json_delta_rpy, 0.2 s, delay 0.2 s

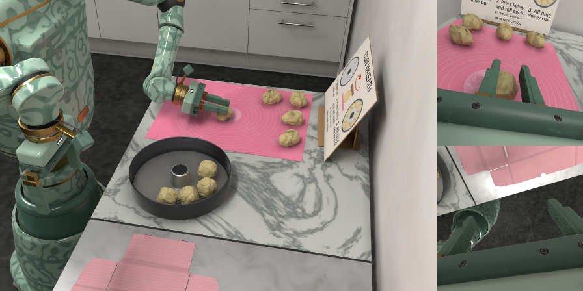R 342 -418 308, 0 0 -100, 0 -100 0, 110. L 483 240 50, 97 9 -21, 9 -100 -1, 30. Base. Camera 794 -999 964, -20 74 -64, 97 26 0

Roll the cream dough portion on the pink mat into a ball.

{"left": {"position": {"x": 35.5, "y": 21.4, "z": -2.6}}}
